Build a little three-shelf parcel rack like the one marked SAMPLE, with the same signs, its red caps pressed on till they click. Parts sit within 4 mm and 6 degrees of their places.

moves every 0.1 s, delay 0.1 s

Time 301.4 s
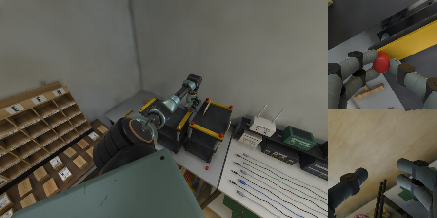C541 R573686179515598491478512597036t500473645i512526647m488526647e498620141 L550637412506600503411506456009t500515644i512487647m488490646e496595352 E565540

L499498498i500529485
Lt500467480i500529484m500525486
Li500530484
Lt500466479i500531483m500526486
hold
L499500499t500465477i500532482m500527484
L499505499t500464476i500532481m500528484
L499511498i500533481
L499516498
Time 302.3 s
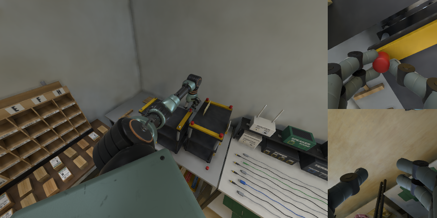C540 R573686179515598491477512597036t500473645i512526647m488526647e498620142 L550638413506600503411507456009t500514644i512487646m488490646e496595352 E565540

L499520498
L499521499
L500519500
L500512501i500533482m500529483
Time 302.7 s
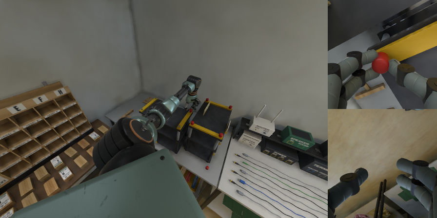C540 R574686180515599491478512597036t500473645i512526647m488526647e499620144 L551638414507600505411509456008t500514643i512486646m488490645e496596354 E565540

L500504501
L500498501
L499492499
L499491498
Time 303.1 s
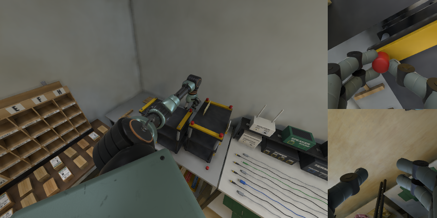C541 R574686179515598491478512597036t500473645i512526647m488526647e498620141 L550637412506600503411507456008t500514644i512487646m488490646e495595352 E565540

hold
hold
hold
hold
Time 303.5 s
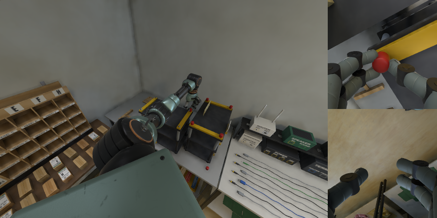C541 R573686179515598491477512597036t500473645i512526647m488526647e498620141 L550636412506600503411507456008t500514644i512487646m488490646e495595352 E565540

L499496499
hold
L499499498
L499504497t500472484i500525488m500522489
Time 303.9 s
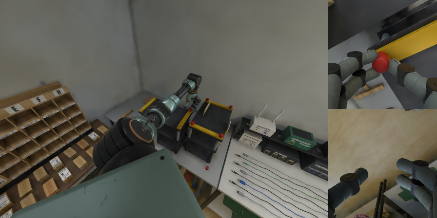C541 R573686178515598491477513597036t500473645i512526647m488526647e498620141 L550636412506600503411507456008t500514644i512487646m488490646e495595351 E565540

Lt500490496i500509497m500508497
L499500498t500501500i500499500m500499500
Lt500502500i500498500m500498500
Lt500502500i500497500m500497500
